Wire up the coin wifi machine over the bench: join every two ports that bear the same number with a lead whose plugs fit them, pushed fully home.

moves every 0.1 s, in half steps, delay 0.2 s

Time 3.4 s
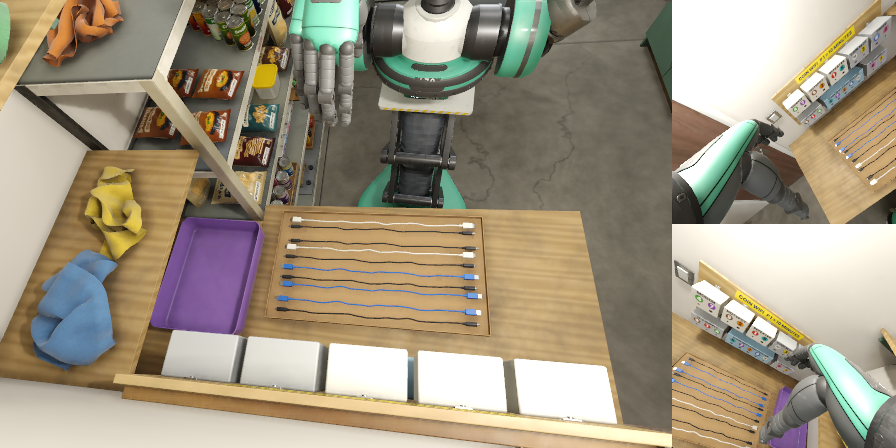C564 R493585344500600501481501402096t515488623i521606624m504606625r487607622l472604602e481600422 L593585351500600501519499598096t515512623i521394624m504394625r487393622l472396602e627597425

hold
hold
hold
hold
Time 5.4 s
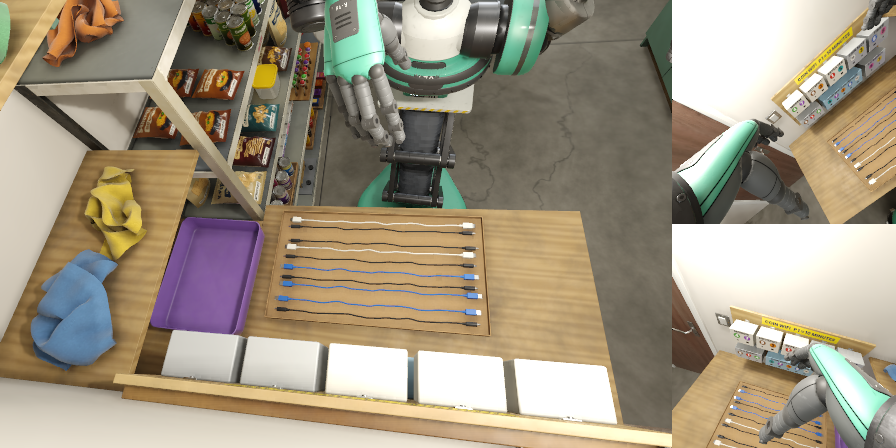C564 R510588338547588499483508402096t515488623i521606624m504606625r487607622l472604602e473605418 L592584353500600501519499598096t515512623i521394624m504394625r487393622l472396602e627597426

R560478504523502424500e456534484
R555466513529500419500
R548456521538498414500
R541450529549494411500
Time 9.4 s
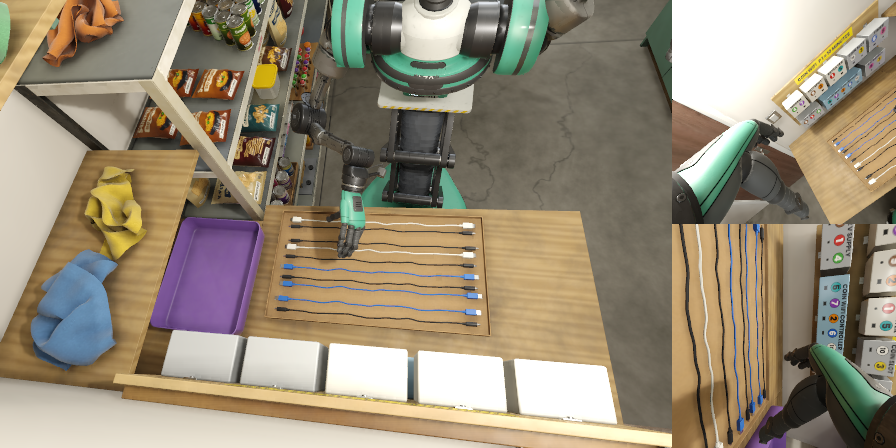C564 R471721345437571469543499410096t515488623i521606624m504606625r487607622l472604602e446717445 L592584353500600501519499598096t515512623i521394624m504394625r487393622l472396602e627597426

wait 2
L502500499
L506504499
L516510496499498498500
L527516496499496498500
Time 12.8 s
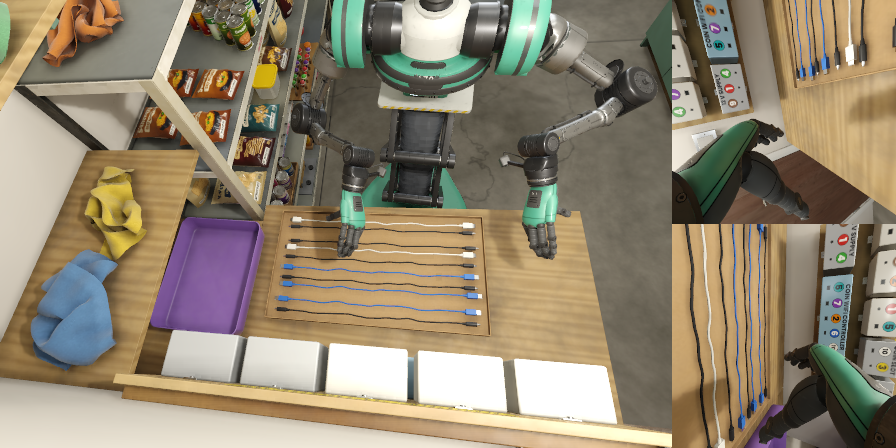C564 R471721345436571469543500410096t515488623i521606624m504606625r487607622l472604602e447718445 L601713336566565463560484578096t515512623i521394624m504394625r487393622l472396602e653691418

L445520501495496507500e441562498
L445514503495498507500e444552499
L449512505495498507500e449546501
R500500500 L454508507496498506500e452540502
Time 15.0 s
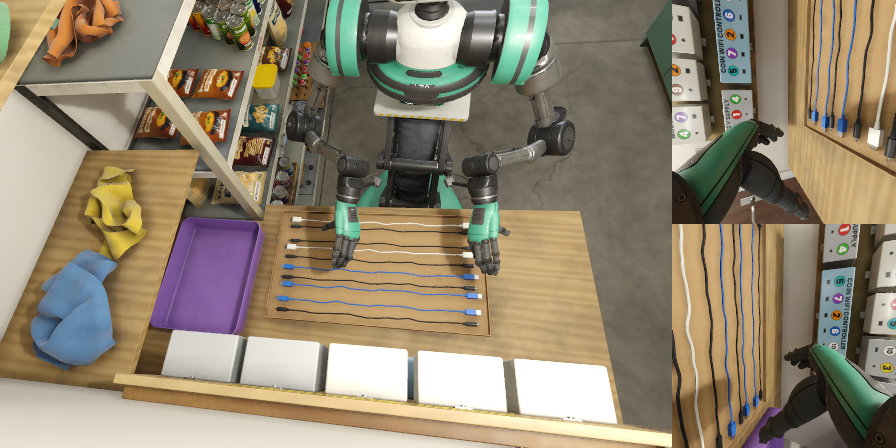C564 R467721336436571469543500410096t515488623i521606624m504606625r487607622l472604602e442717436 L569721328558571460557500582096t515512623i521394624m504394625r487393622l472396602e620719408

B539491500
B537491500
B533492501
B527494501
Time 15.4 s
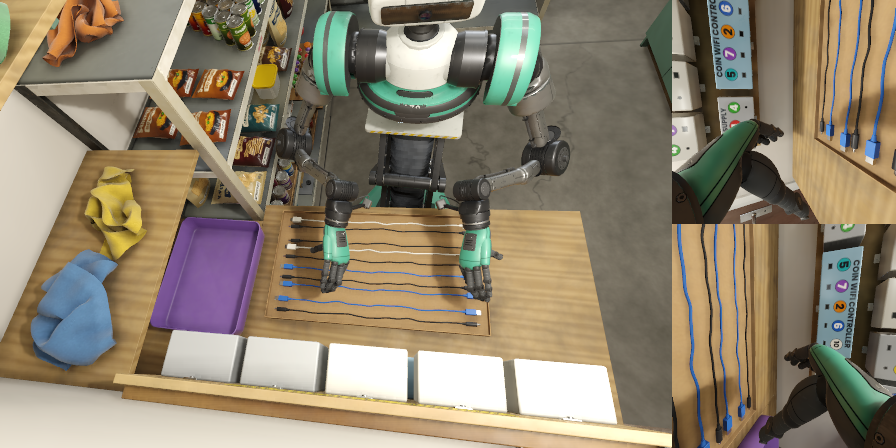C564 R460721320436571469544500410096t515488623i521606624m504606625r487607622l472604602e435717420 L562721312558571460556500583096t515512623i521394624m504394625r487393622l472396602e613719393

B520496500
B513497500
hold
L500498504
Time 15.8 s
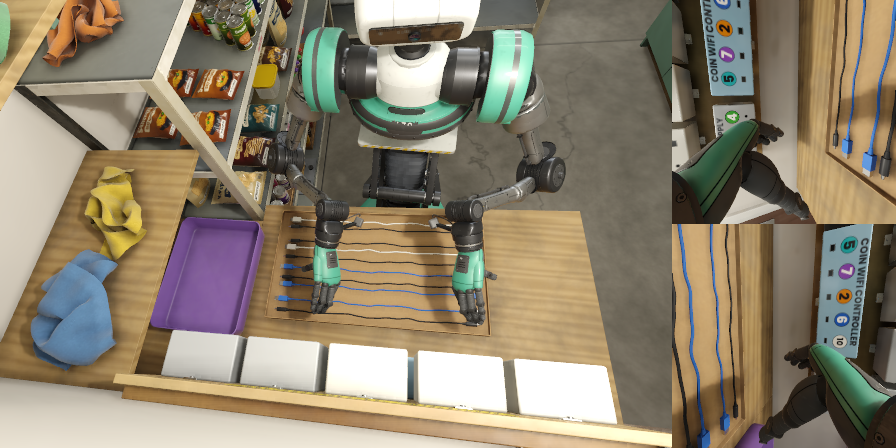C564 R455721308436571469544500410096t515488623i521606624m504606625r487607622l472604602e430717408 L557721300559571460556500583096t515512623i521394624m504394625r487393622l472396602e608719382

hold
hold
hold
hold
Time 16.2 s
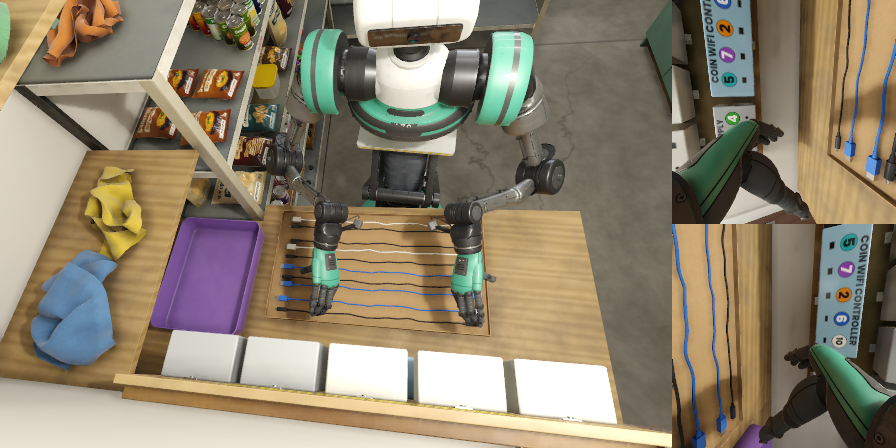C564 R454720308436571469544500410096t515488623i521606624m504606625r487607622l472604602e430717407 L557721300559571460556500583096t515512623i521394624m504394625r487393622l472396602e607719381

hold
hold
hold
Lm500502500
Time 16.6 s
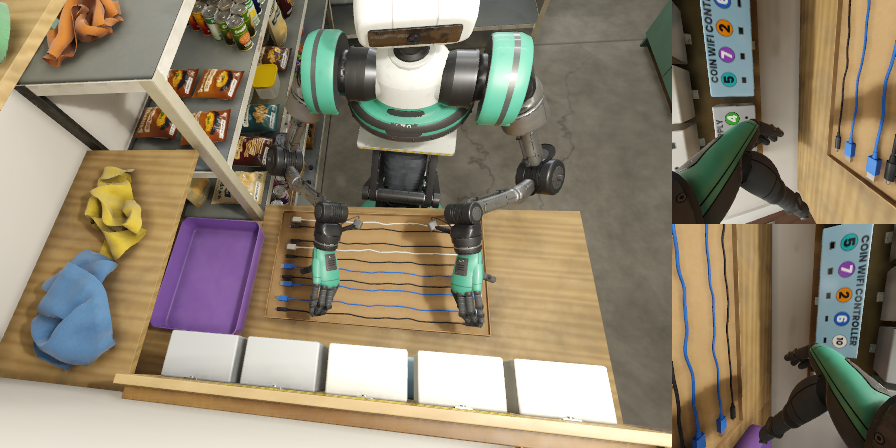C564 R454721307436571469544500410096t515488623i521606624m504606625r487607622l472604602e430717407 L557721300559571460556500583096t515512623i521394624m504394625r487393622l472396602e607719381

Li498500500m500519499r500511501l500502501
Li496500500m500544485r500542494l502524507
Li495500500m501555462r502564467l506554496
Lm502542456r503552448l507561468
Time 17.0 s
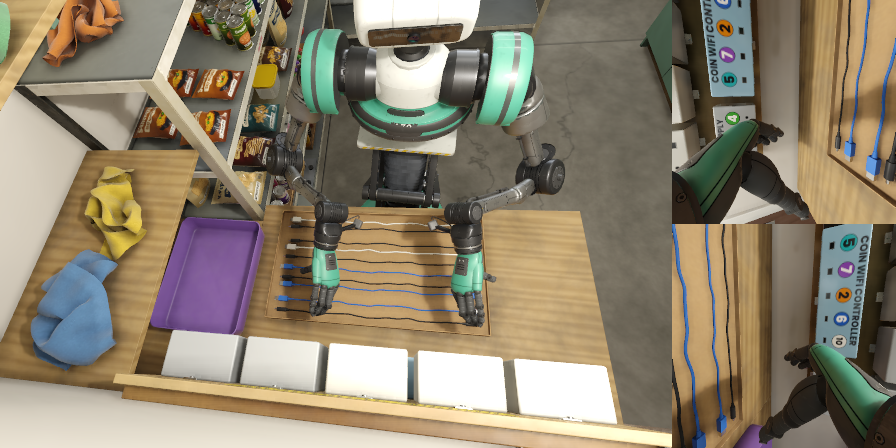C564 R454721307436571469544500410096t515488623i521606624m504606625r487607622l472604602e430717407 L557721300559571460556500583096t515512623i521394624m504399625r488395622l472396603e607719381

Li498500500m502518468r502524456l504538454
Ll502512463
Lm500501494r500500495l500500483
Lm500500496r500499495
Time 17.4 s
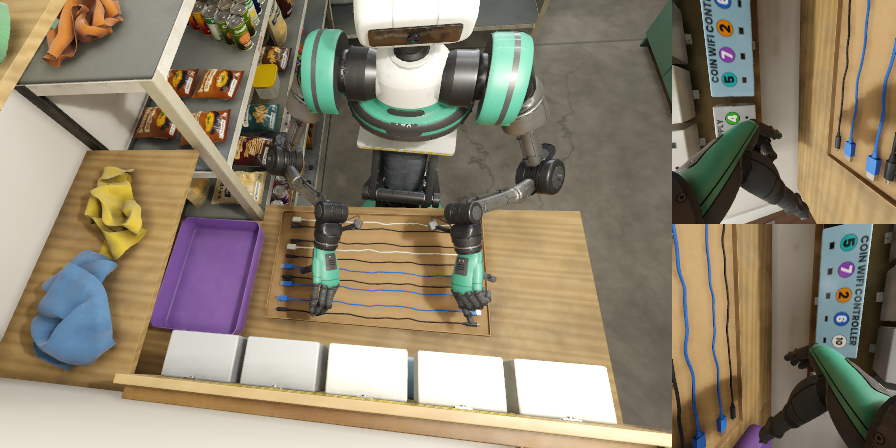C564 R454721307436571469544500410096t515488623i521606624m504606625r487607622l472604602e430717407 L557721300559571460556500583071t515512623i516396624m506456582r490461575l478461577e607719381

Rm500498500 Lr500500498
Ri498500500m500481499r500489501l500498501 Lm500500498r500500498
Ri496500500m500456485r500458494l502476507 Lr500500498
Ri495500500m502444462r502436467l506446496 Lr500500498
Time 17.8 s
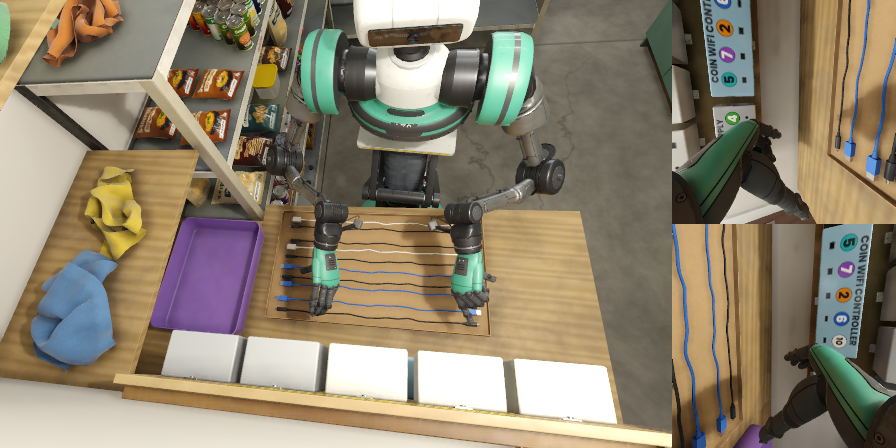C564 R454721307436571469544500410096t515488623i521606624m504606625r487607622l472604602e430717407 L557721300559571460556500583072t515512623i516395624m506456575r490460568l478461560e607719381

Rm502458456r503448447l507438468
Ri498500500m502482468r502476456l504462454
Rl502488463
Rm500499494l500501483
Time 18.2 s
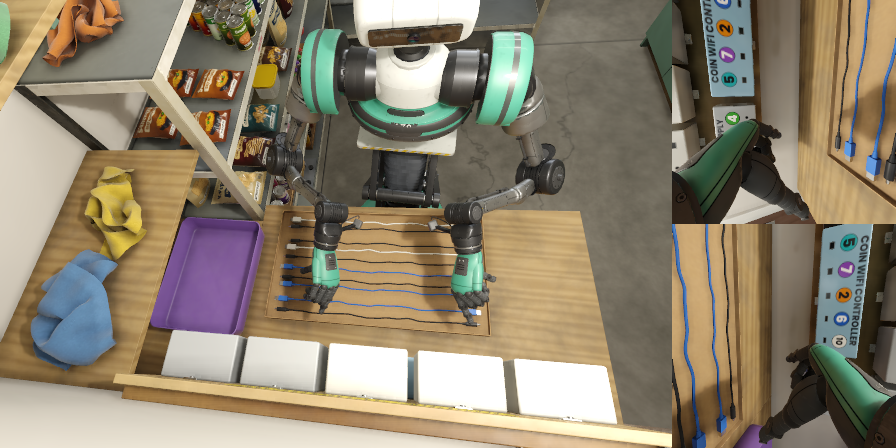C564 R454721307436571469544500410073t515488623i516605624m505548592r489543592l477551598e430717407 L557721300559571460556500583072t515512623i516395624m506456574r490460566l478461560e607719381

Ri500499500m500500496r500501495
R501500511t500506501i500494501 L501500511t500494501i500505501
R501500529t500511501i500489501m500500498 L503502528t500489501i500511501
R492508542500508500500t500512501i500485501 L499512534502492499500t500489501i500511501
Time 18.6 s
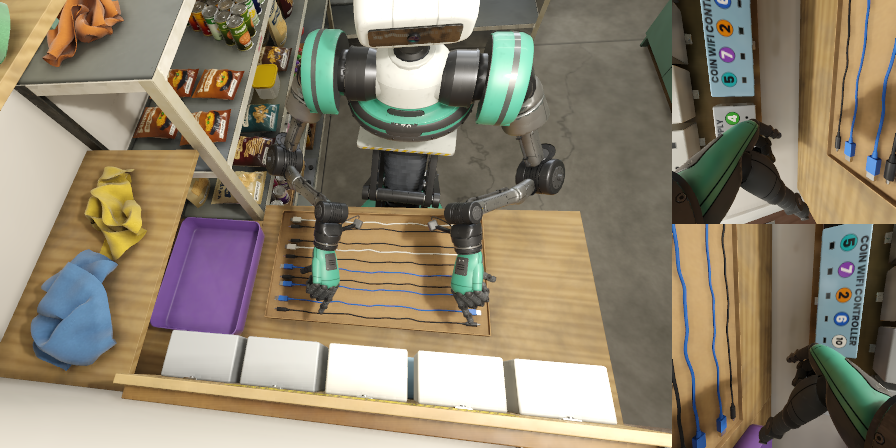C564 R454721307436571469544500410072t515488623i516605624m506544576r490540569l478539561e430717407 L557721300559571460556500583072t515512623i516395624m506456574r490460566l478461560e607719381

R480520546497516499500t500513500i500486500 L495526529501480497500t500487500i500512500
R460536522497526499500t500513500i500487500 L490542507501472497500t500487500i500513500
R439550490498534501500t500513500i500487500 L489552478502468499500t500487500i500513500
R428558462500538500500t500513500i500487500 L489558456501468502500t500487500i500513500
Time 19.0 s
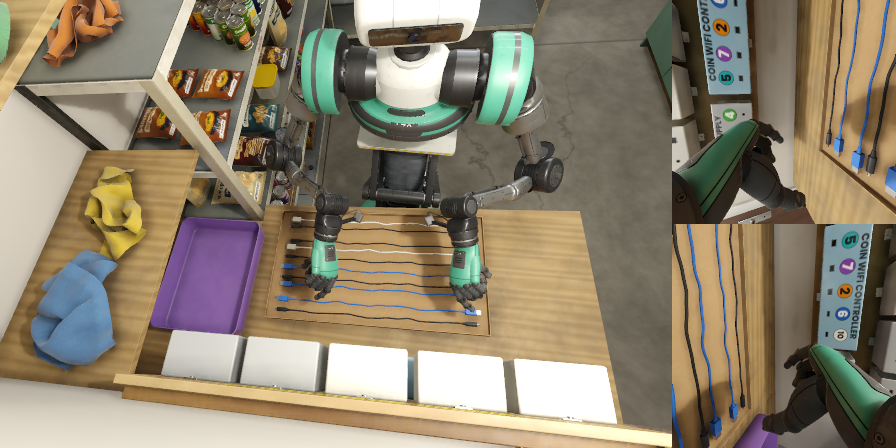C564 R452723315435571472539499408050t515501624i516589625m506544574r490540566l478539560e428718414 L557723306561570464551499586053t515499624i516408625m506456574r490460566l478461560e606720383

R425560448500536500500t500512500i500488500 L491562446498468501500t500488500i500512500
R429558446501536502500t500510500i500489500 L494562447498470501500t500490500i500512500
R435554450501536502500t500509500i500489500 L493558450498470501500t500491500i500511500
R451548460500530500500t500509500i499496500 L496552460498474501500t500491500i500511500
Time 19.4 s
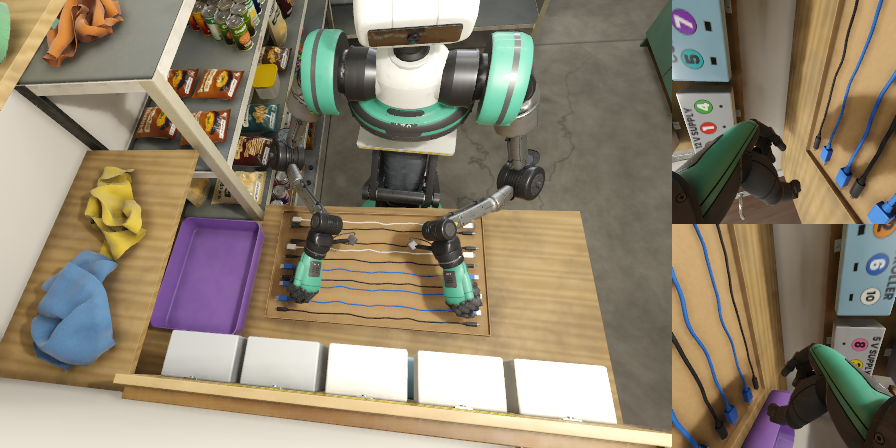C564 R438734310430571489514499401027t515517624i516573625m506544574r490540566l478539560e431720412 L555735299568570480529499596028t515483624i516424625m506456574r490460566l478461560e595724380

R471544472500520500500t500509500i500495500 L497546475498482501500t500490500i499504500
R487530487500510500500t500505498i500493498l501500499 L499532489t500497500i500505500
R496512497t502520493i504475491m500500497r500500497l501500497 L501514497501498502500t500496500
Rt500501500i500499500m500500501r500499500l501500500 Lt500495499i501506499l501499499
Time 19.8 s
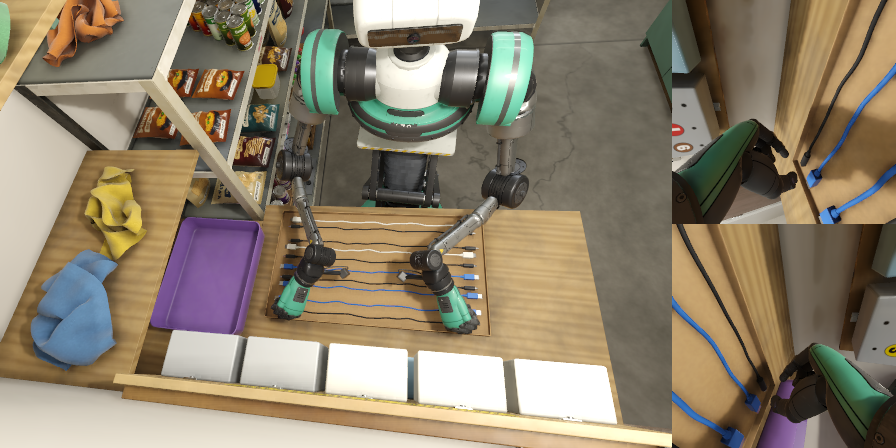C564 R427745302430571506492500400012t515528624i515565625m506544574r490540566l478539560e437720404 L554747291571570493511500599011t515472625i516436625m506456574r490460566l478461560e585724376

Rt501514496i502490496m500500499r500500499l500500499 Lt502481494i503519493m500500497r500499498l501499498
Rt499492503i498512504m500500502r500500502l500500501 Lt500497499i500503499m501500500r500499500l501500500
Rt500501500i500501500m501500500r500501500 Lt500503501i499494502m500500501
Rt499493503i498509503m500500501r500500501 Lt499507502r500500501
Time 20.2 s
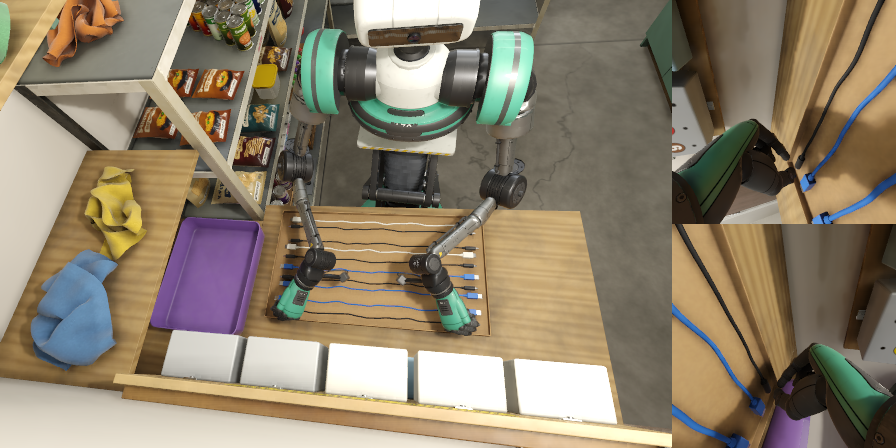C564 R427747302430571506491500400000t516537622i517553623m506544574r490540565l479539559e438720403 L554749291570571493510500600000t516464623i517444624m506456573r490460566l479461559e584724376

hold
hold
hold
hold
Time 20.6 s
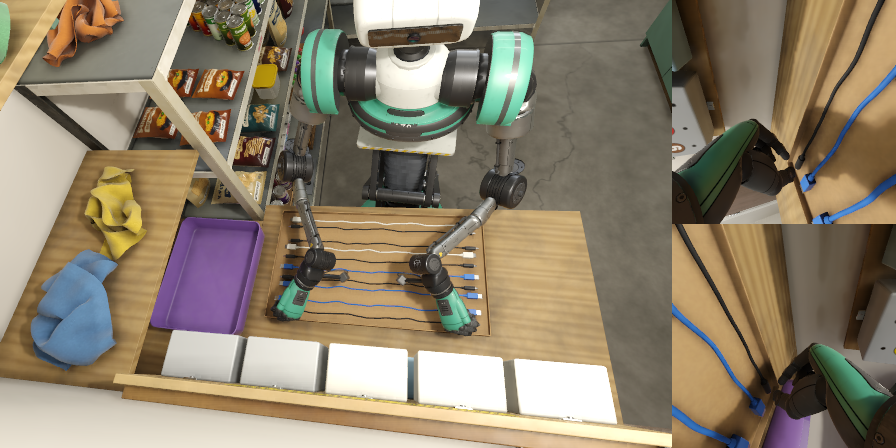C564 R427747301430571506491500400004t515533624i516560625m506544574r490540566l479539559e438720403 L554749291570571493510500600004t515467624i516439626m506456574r490459566l479461560e584724376

Ri500501500
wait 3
R502508499 L499506498
R504516498500498500500 L500514496
R506520499 L500518496
R504520500500498500500 L499516498
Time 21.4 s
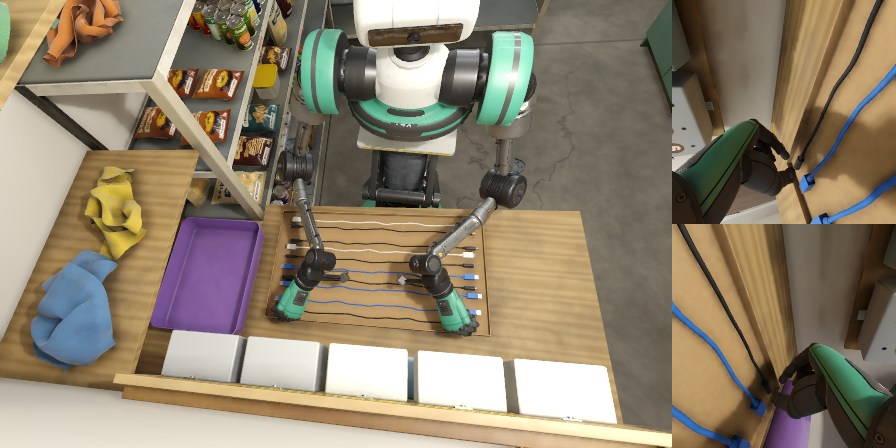C564 R427748301430571506491500400006t515532625i516561625m506544574r490540566l479539559e438720403 L554750291570571494510499600005t515467624i516439626m506456574r490459566l479461560e584724376

R502518499 L500516500
R500514500t500504499i500498500 L500514500t500498501i500503500
R500510500t500506500i500497501 L498508501t500496501i501506500
R500508500i500497501 L498506501
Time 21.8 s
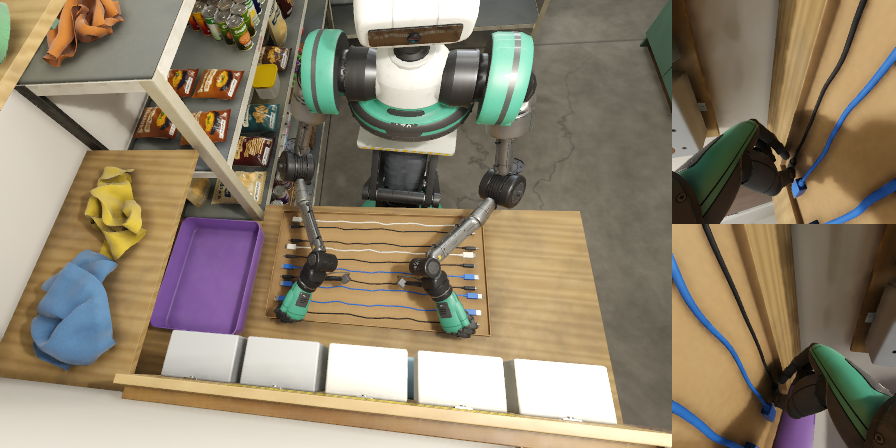C564 R427752301430571505492500400005t515532625i516560625m506544574r490540566l479539559e438721404 L554753290570571493510500600005t515467624i516440626m506456574r490459566l479461560e584724376

R500506500t500499500i500496500 L500506500t500496500i500504500
Rt501502499i501497499 Lt501495498i501505498m500500499l500500499
Rt501507498i501493498m500500498r500500499l500500499 Lt501490496i501509496m500500497r500500497l500500498
Rt502513496i502491496m500500497r500500497l501500497 L502504499500500500500t502489496i502511496l501500497
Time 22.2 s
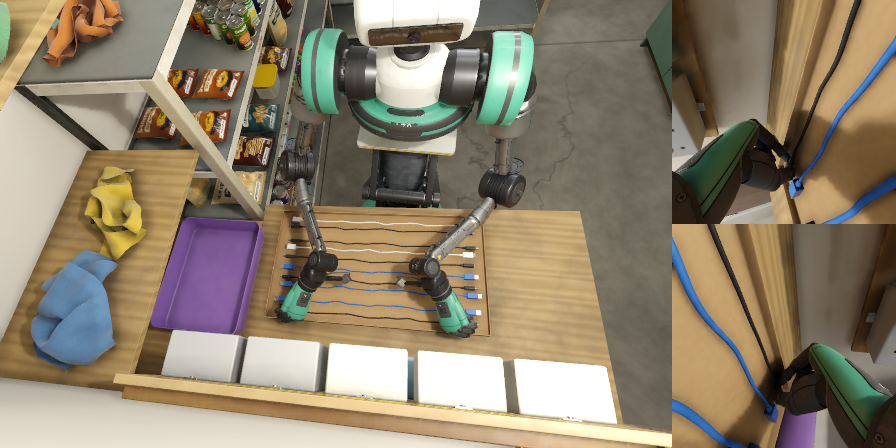C564 R428753301430571505492499400001t514535625i516558626m506544574r490540566l479539559e439721404 L554754290570571493510500600001t514466625i516443626m506456574r490459566l479461560e584724377

Rm500500497 Lm500500497r500500497
Ri502490497m500500497r500500497 Lm500500497r500500497l501500497
Rm500500497r500500497l501500498 Lt503489497m500500497r500500497
Rm500500497l501500498 Lm500500497r500500497l500500498
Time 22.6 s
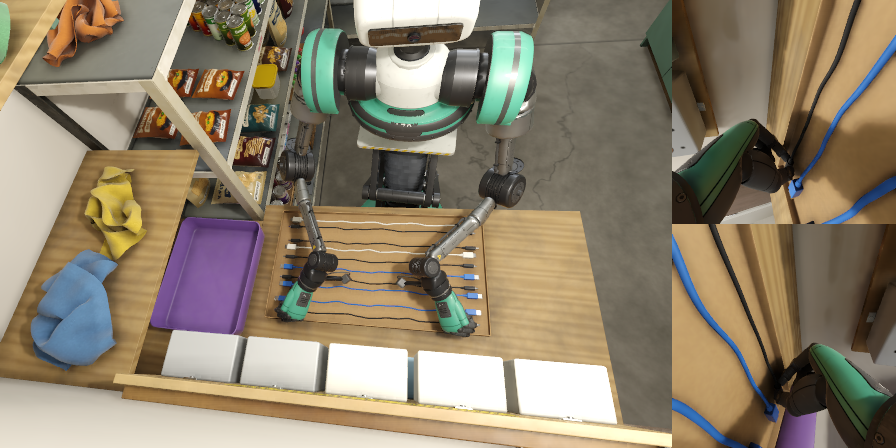C564 R428753301430571505492499400000t514536624i516557625m506544572r490540563l479539557e439721404 L554754290570571493510500600000t514464624i516443626m506456571r490460563l479461557e584724377

Rm500500497r500500497l500500498 Lm500500497r500500497l500500498
Rt503510497m500500497r500500497l500500498
R500496500t503508498i501492497m500500497l500500498 L500494500t502491498i501508497m500500497r500499497l500499498
R500482500t503507498i501493497m500500497r500501498l500501498 L500480500t502492498i501507498m500500497
R500474509504500500500t502506499i501494498 L502474508502500499500t502493498l500499499
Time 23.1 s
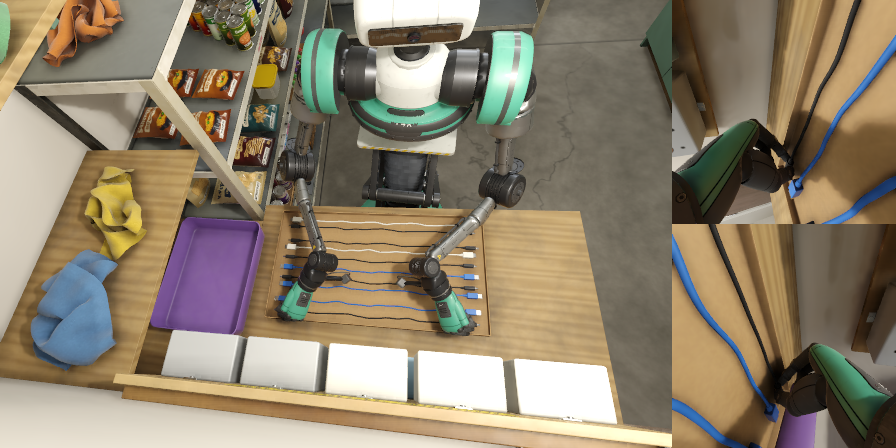C564 R428753301430571505492499400000t514536624i516557626m506544567r490540560l479539554e439721404 L554754290570571493510500600000t514464624i516443626m506456567r490460559l479461554e584724377

R503474523507500501500t501505499i500496499m500500499r500502500l500501500 L503476523506500499500i501506498m500500499r499498500l500499500
R504486531515500499500m500500502l500501501 L503488532514500497500t501494498m500500501
R504496531521500498500r500501502l500500502 L502496530523500497500i501506498r500499501l500500501e500498496
R502502521519500497500 L501504520519500497500m500500502r500500502
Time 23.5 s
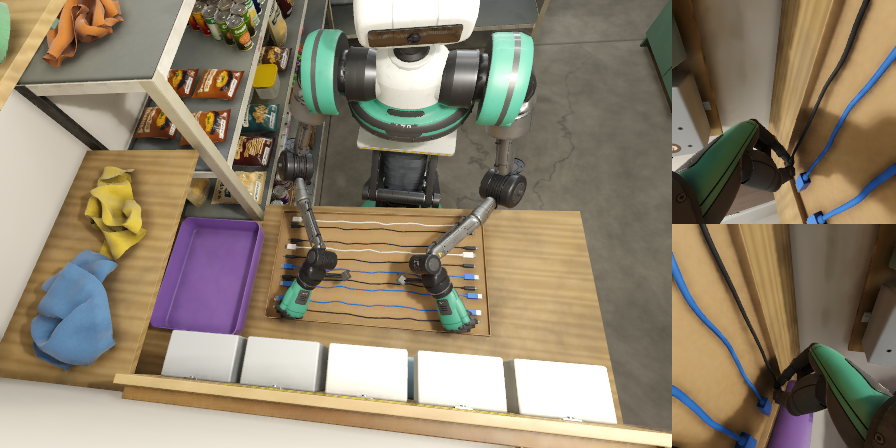C564 R428749303430571507492502400000t515536625i516557626m506544565r490541558l479540552e438721405 L554750293570571494510498599000t516465625i516443626m506456564r490459557l479460552e584724377

R499506507 L502506508i501505498l501500501
R500506500 L501506502r500501501l501500501
Lt501495499m500500501
Ll500500501
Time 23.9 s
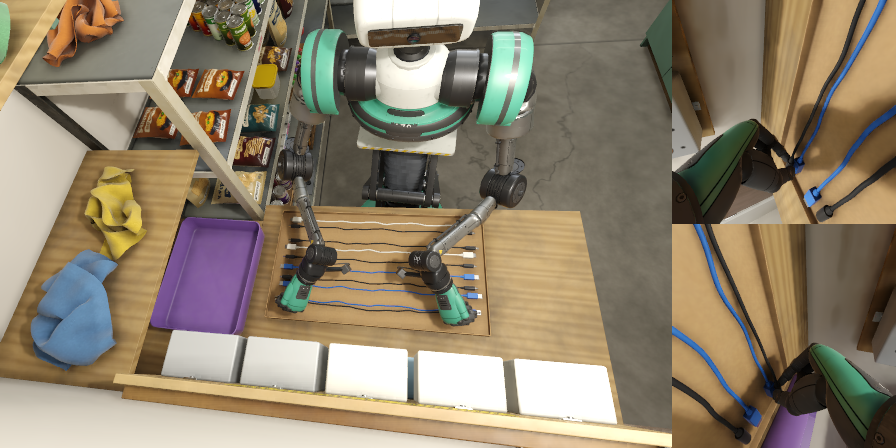C564 R428749308430570515493514401000t515536625i516558626m506544567r490542560l478540554e437721405 L555750297571570502510487599001t516465624i516443626m506456566r490458559l478460553e584724377

Lr500500501
hold
Lt500495499i500505499
R500502500t500504499m500500502r500499501l501500501 Li500504499m500500501
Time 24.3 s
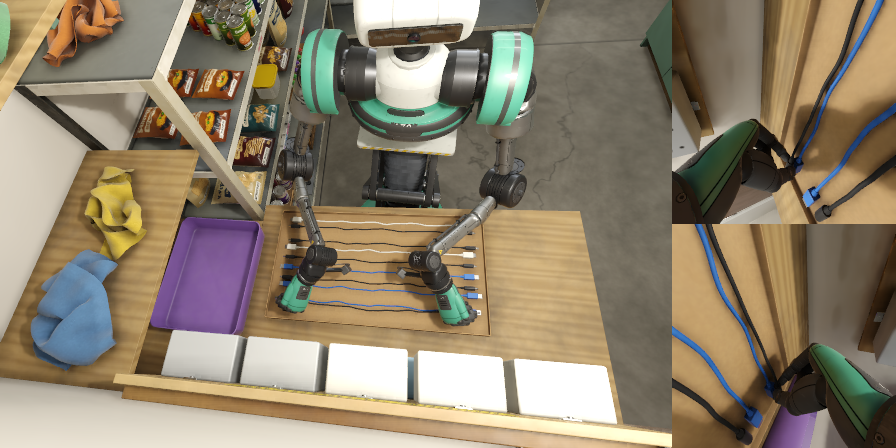C564 R428749308430570515493514401000t515536625i516558626m506544567r490542560l478540554e437721405 L555751297572570502510487599001t516465625i516443625m506456567r490459560l478460554e584724377

R500504500i501496499 L500504500l501500501
R500506500 L500506500t500496499m500501502r500500501
R500508500m500500501r499500501l500500501 L500506500t501496499i501503499
Rm500500501 L500506500r500501501l500501501
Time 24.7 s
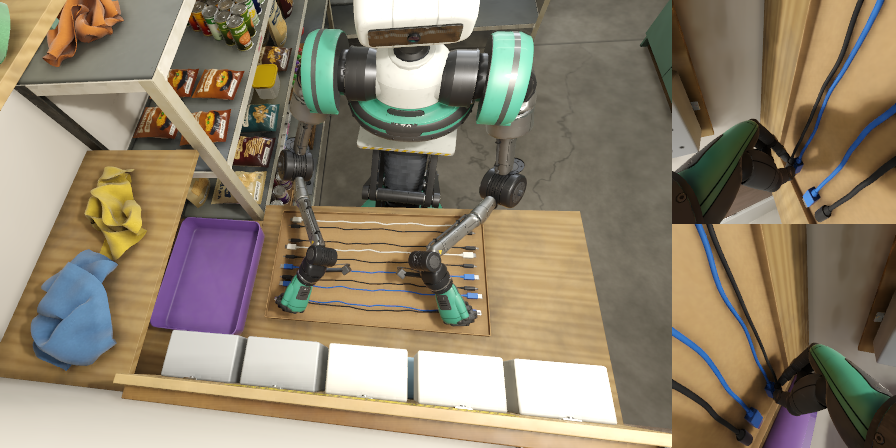C564 R428750308430570515493514401000t514536625i516558626m506544568r491541561l479540555e438721405 L555751297572570502510487599001t515465625i516443626m506456568r490458560l478460555e584724377

Rt502503499i500496499r500500501 L500506500m500500501r500501501
Rt503503499m500500501r500500501l500500501 Li500503499
Lm500500501r500500501
Ri500497499r500500501 Lt502496499l501500501
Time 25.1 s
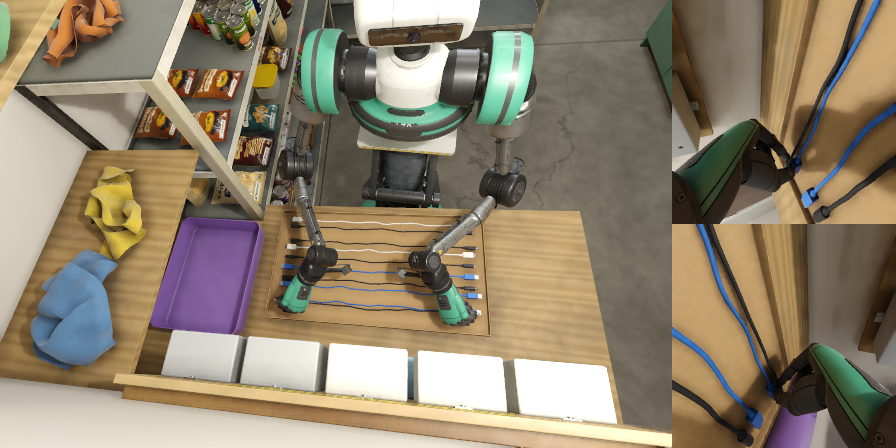C564 R429750308430570515493513401000t513536625i516558626m506544569r490541562l479540556e438721404 L555751297572570502510487599001t514466625i516443626m506457569r490459562l479460556e584724377

R499506503m500500501 L500504500m500500501
R498506501 L500506500
hold
hold
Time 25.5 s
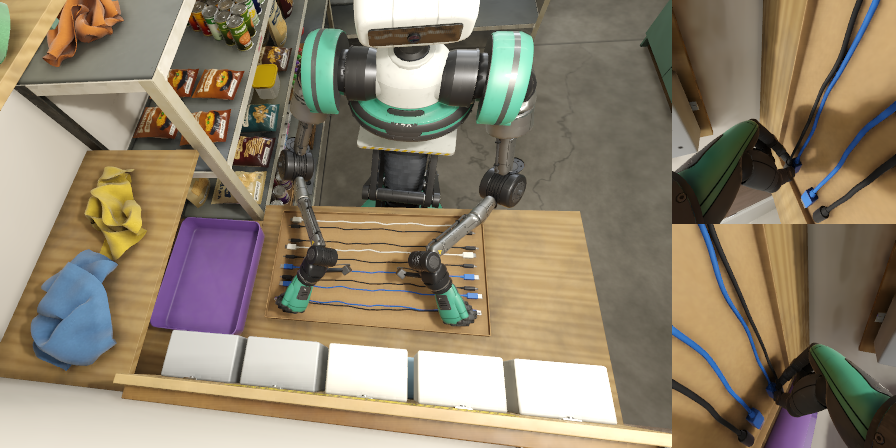C564 R429750308430570515493514401001t514535625i516558626m506544570r490541563l478540557e438721405 L554751298572570502510487599001t514466625i516443625m506457570r490459563l479461557e584724377

hold
hold
R500504500
hold
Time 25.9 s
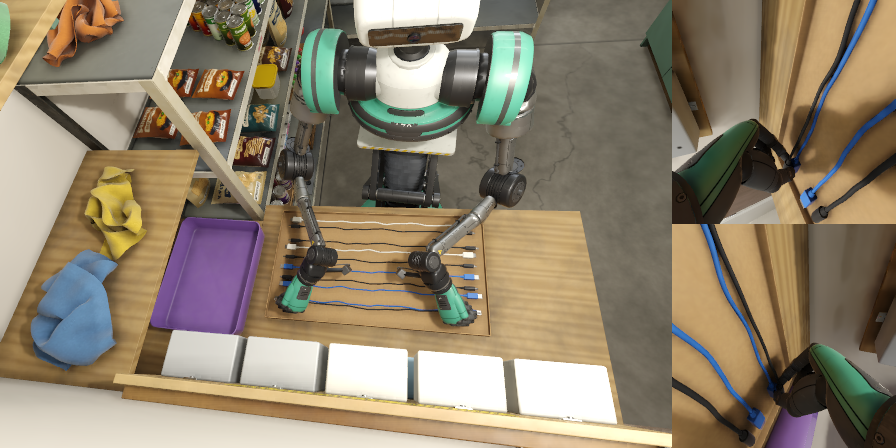C564 R428750308430570515493514401002t514535625i516558626m506544571r490541563l478540557e438721405 L554752298572570502510487599001t514466625i516443625m506457571r490459563l479461557e584724377

hold
R499484498503498501500t503507499i501496499l501499501 L497486499501502502500t503493498i501504499
R501462497504496500500t504513496i502489496l501500500e488490488 L489468501501506502500t503487496i501510497m500500499
R505436491507490501500t503520493i503482493m500500497r500500498l500500498 L474454502497514504500t503480493i503518493m500500497r500500498l500499498
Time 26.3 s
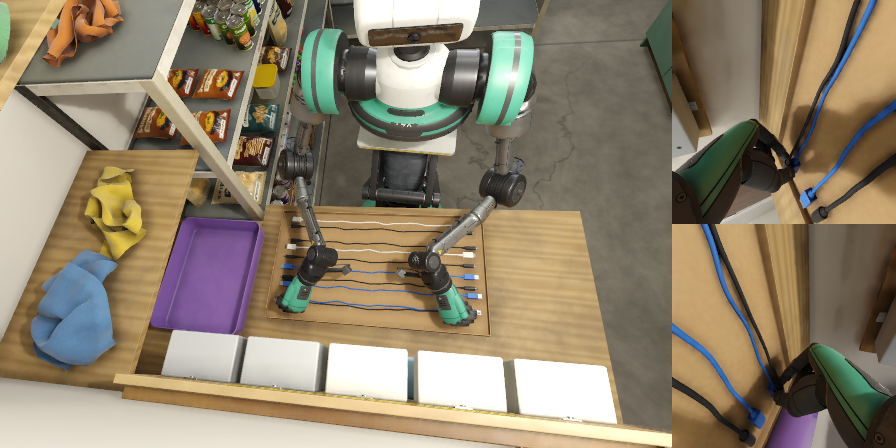C564 R429751308430570515492514401002t514535625i516558626m506544571r490541563l478540557e438721405 L554752298572570502510487599001t514466625i516443625m506457571r490459563l479461557e584725377

R509424491513484503500t501513495i502487495r500500497l500500498 L455452504495522507500t501487496i502513496r500500497
R512416488517480503500t501511497i502490497m500500497l500500498 L441454507491528509500t501490497i502511497m500500497l500500498
R511416486519476502500m500500497r500500497l501501498 L432462507491532509500m500500497r500500497l500499498
R511418486519474502500m500500497l501501498 L426468508492534511500i502511496m500500497l500499498
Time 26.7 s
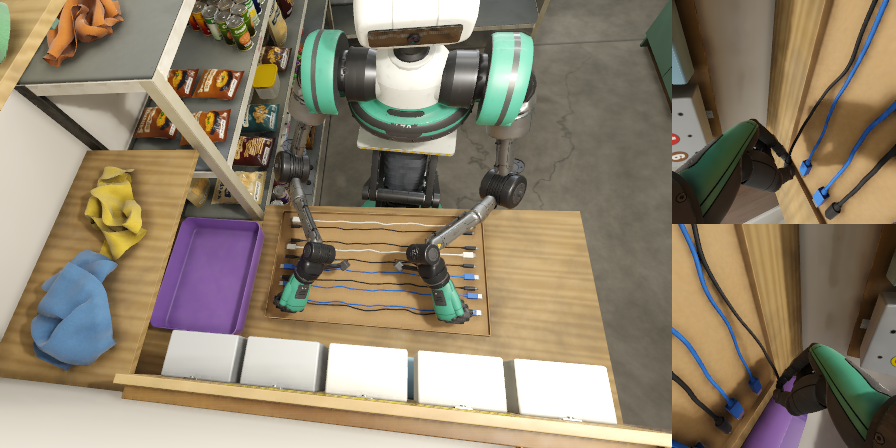C564 R429739307428568514499519402000t516536624i516558626m506544569r490541561l478540555e435718401 L549744297569572494520489597000t516464624i516443626m507456569r490459561l479460555e584724376

R509420487517472503500i501489496m500500497r500501497l500501498 L421468508492536511500m500500497r500499497l500499498
R505420487514470502500 L417468508490536512500
R503418487512468501500m500501498l500501498 L412468508490534512500m500499498l500499498
R501416488511468499500m500501498r499501498 L407468506490534512500t501488496i502511496r499499498e482492482
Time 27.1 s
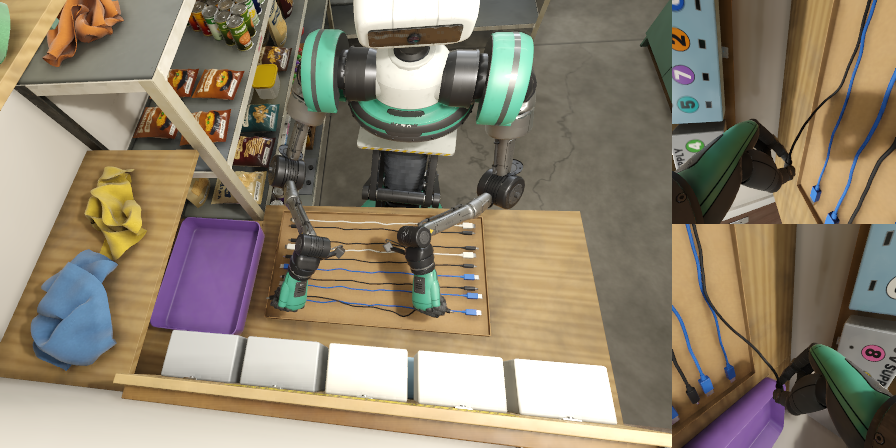C564 R432721304425565509517532407000t515536625i516558626m506544565r490541558l479541553e433712393 L533736298560576474544497590000t516465625i516443626m507456565r490459558l478459553e582724376

R496416488510468497500 L402468506492534511500t501489497e491480464
R493416486509466496500t501513495i502487495r500501499 L402470506492534511500t501488496e489476461
R493418486509464496500t501515495i502485495 L403470503492534511500t501486495i502514495r500499500e489472456
R490422485508464494500t502517494i503483494r500501500 L403472503492534511500t501484494i502516494e483476461
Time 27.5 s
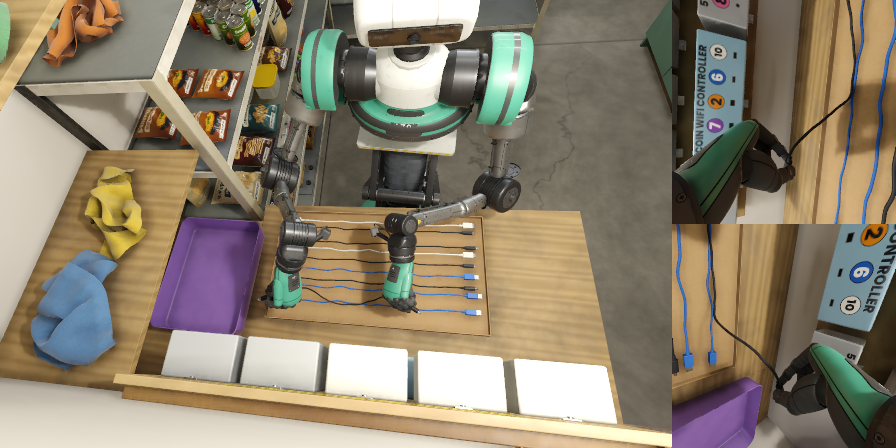C564 R432704301424565496538539416001t515536625i516558626m507545563r490542556l478542551e430705386 L513730299545577455565507576001t516465625i517443626m507455563r490458556l478458551e579722372

R487424482508464494500t502519493i503481493 L407474501492532511500t501482494i502518493e476482474
R486430480507464492500t502521492i504479491 L409474501492532511500t502480493i503520492
R485434483507464492500t502522491i504478490 L411474500492532511500t503478492i504522491
R484440486505464493500 L414476498492532511500
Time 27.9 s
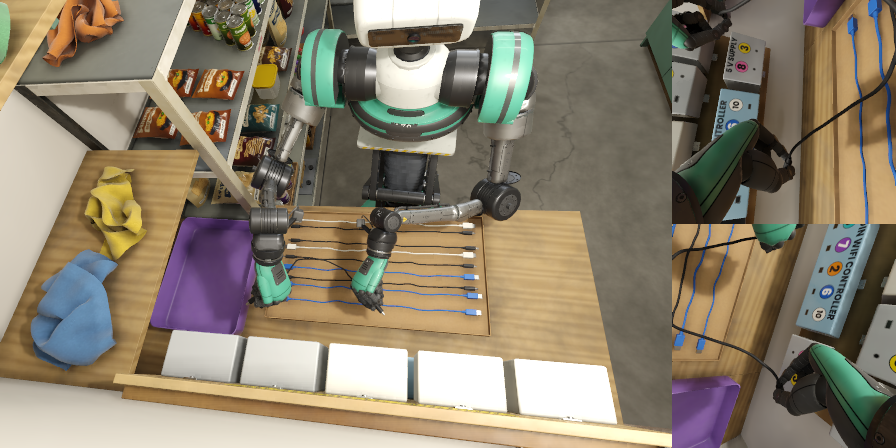C564 R430687297430568480560542432000t515536625i516557626m507545563r490543556l478542551e428696380 L492724299527577441580516558000t515464624i516443626m507455563r490457556l478458551e575717364

R482446487503464496500t503522491 L418478496492530511500i501522490
R479454490501464497500 L420478495492530511500t506479492i502522490
R478460495498464496500 L423480493492532511500
R479468502495464498500e476478510 L428482493492532511500
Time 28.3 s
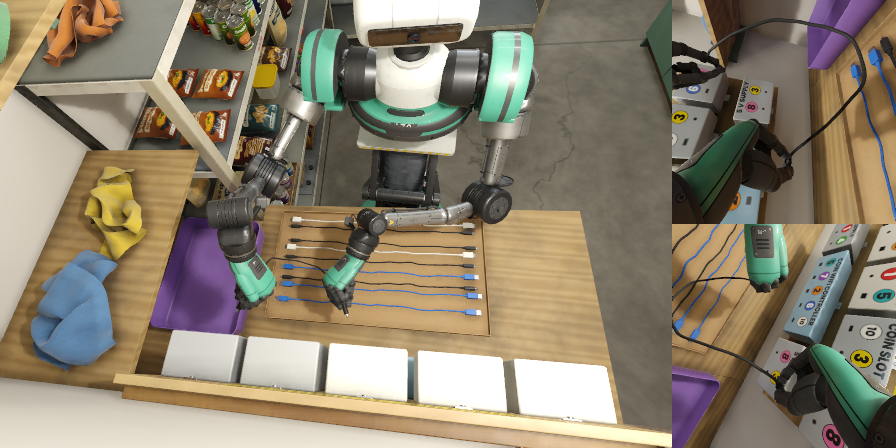C564 R427674293440572465578542453000t513537624i519557626m507545563r490543556l478542551e426686375 L472719298507574433589525537000t513464624i516443626m507455563r490457556l478458551e568714361

R479476506493464499500t506515495i500485494e467482519 L433482491492532511500
R477484507491464500500t506513496i499487495e470490521 L436482487492532511500
R475488503489466501500t506516495i500485494 L440484478492532511500
R477492489488470504500t504511497i500490497 L445486465494528510500
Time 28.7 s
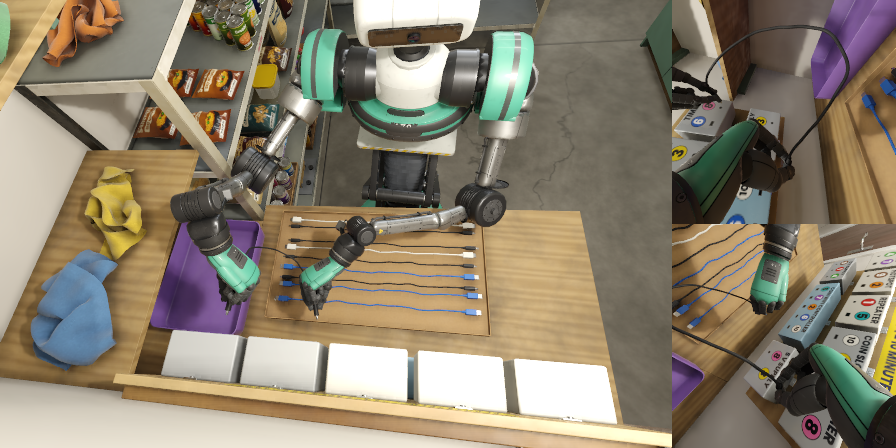C564 R423667292453571448588540474000t513537624i518557626m507545563r490543556l478542551e421681377 L456714297486570430593533514000t515464624i516444626m507455563r490457556l478458551e563710357

R481498476490474503500 L455490453495524507500
R488498468494482501500 L471492450496514506500
R493498468t501511496i502489496 L488496457497506504500
R497500481498498501500 L497498475t504481493i504518492m500499499
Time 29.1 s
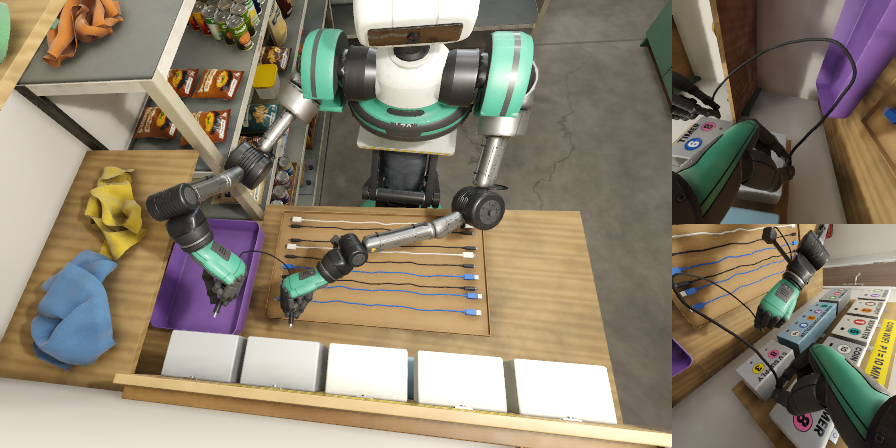C564 R419665290465566434591540491001t517536625i516558626m507545563r490543556l478542551e419680379 L443712291468565431592538493000t515464624i516444626m507455563r490457556l478458551e559701350

R499498494 Lt503488496i502512496
Lt503490497i500510496
hold
hold
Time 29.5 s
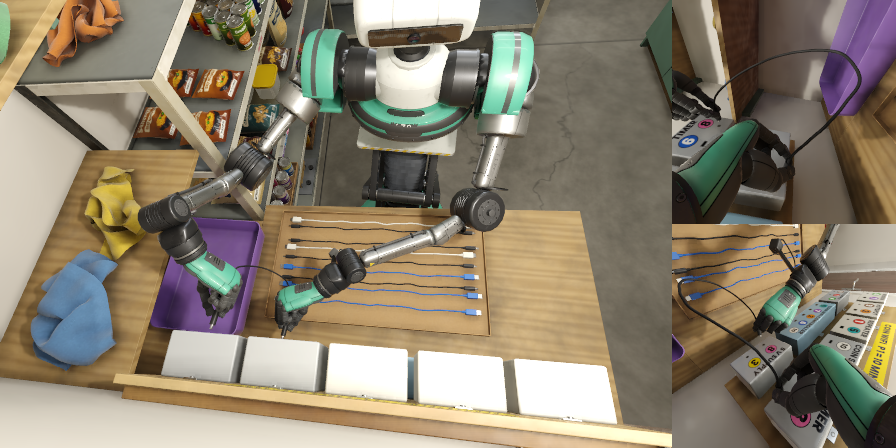C564 R418665285467565431592540494001t517536624i516558626m507545563r490543556l478542551e420677377 L441711284465564431591539490000t515464624i520444626m507455562r490457556l478458551e557696348

Rt500511497
hold
hold
hold
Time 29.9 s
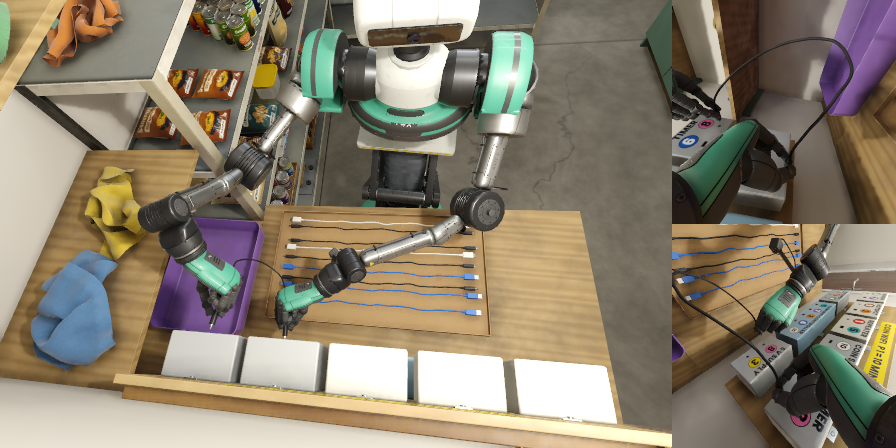C564 R418665285467565431592540494001t517536624i516558626m507545563r490543556l478542551e420677377 L441711285465564431591540491001t517465625i516443626m507454562r490457556l478458551e557696348

hold
hold
hold
Lt500489497
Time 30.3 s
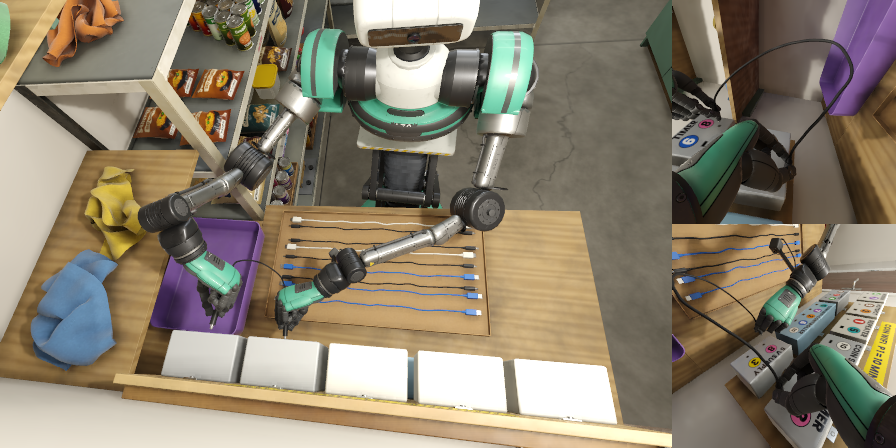C564 R418665285467565431592540494001t516536625i516558626m507545563r490543556l478542551e420677377 L441711285465564431591540491001t517465625i516443626m507454562r490457556l478458551e557696348

hold
hold
hold
hold
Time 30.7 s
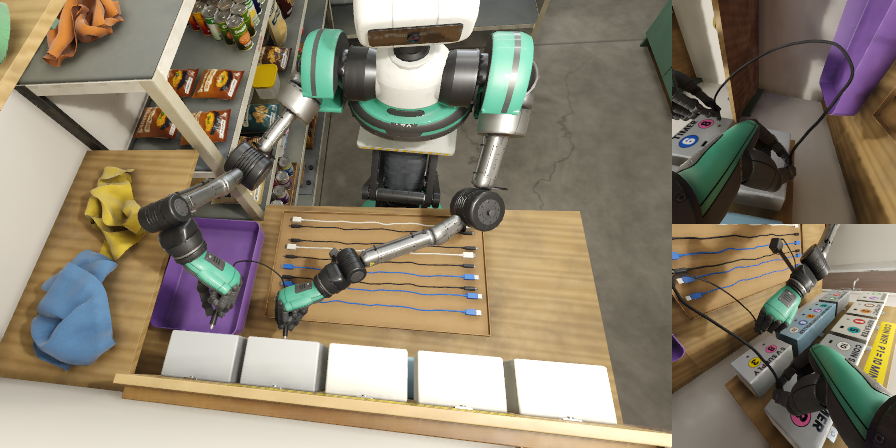C564 R418665285467565431592540494001t516536625i516558626m507545563r490543556l478542551e420677377 L441711285465564431591539491001t516465625i516443625m507454562r490457556l478458551e557696348

hold
Rt500511496
R502498499502498499500 L497494499500504500500
R501496497504496498500 L491484495500510500500
R502494495504496500500 L488480493500512500500
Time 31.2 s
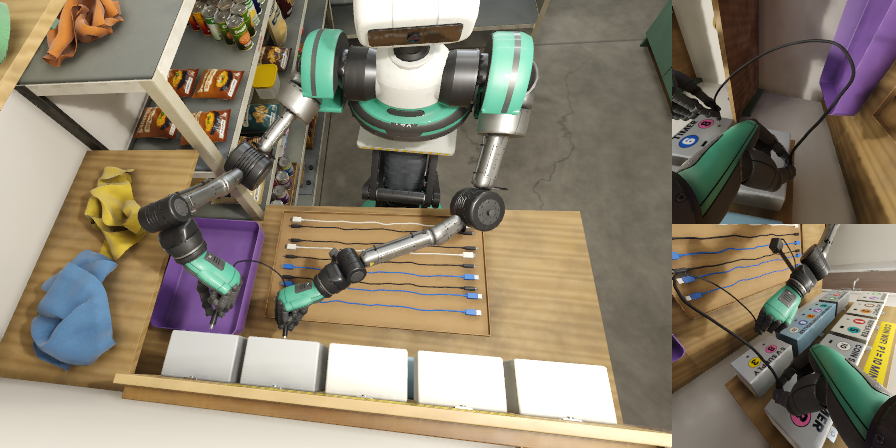C564 R418665285467565431592540494001t516536625i516558626m507545563r490543556l478542551e420677377 L441711285465564431591540490001t516465625i516443625m507454562r490457556l478458551e557696348

R501496493503496501500 L488482490503512501500
R500498496 L493486490503510501500
R500498496502498499500 L495490489
R500496496 L496496493500502500500t500489496
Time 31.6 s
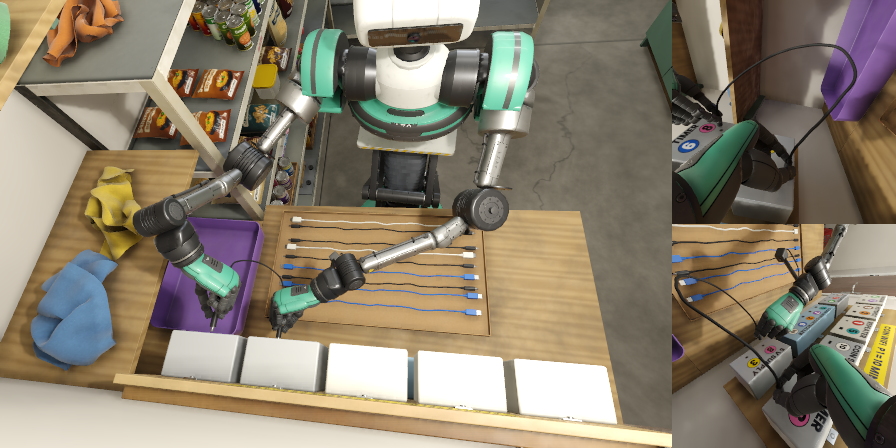C564 R418665284470567432592540498001t515536624i516558626m507545563r490543556l478542551e421675375 L438707283460564435590540483001t516465625i516443625m507454562r490457556l478458551e556689344

hold
hold
L501498502
hold
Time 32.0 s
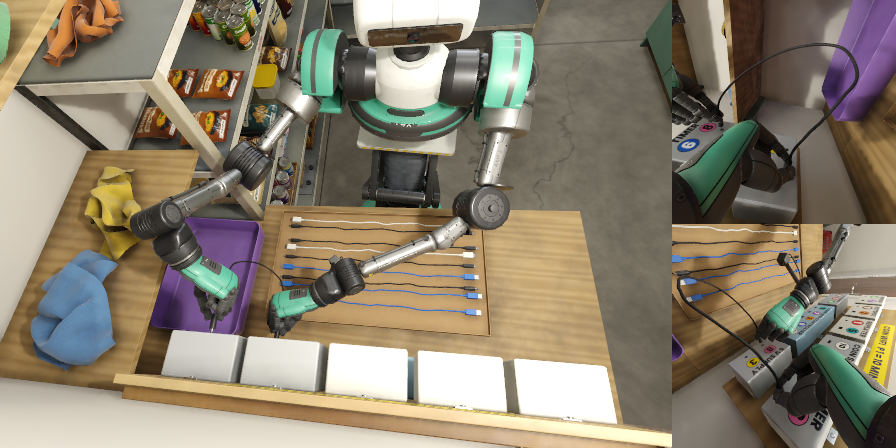C564 R418664283470567432592539499001t515536624i516558626m507545563r490543556l478542551e421674374 L438707281459564436590540482001t516465625i516443625m507454562r490457556l478458551e555685343

hold
hold
R500500500497504499500 L498500501500490500500
R499502498496506500500 L497500499503480501500e485524514
R498500496496504500500 L497500495503482501500t500488496i502511496
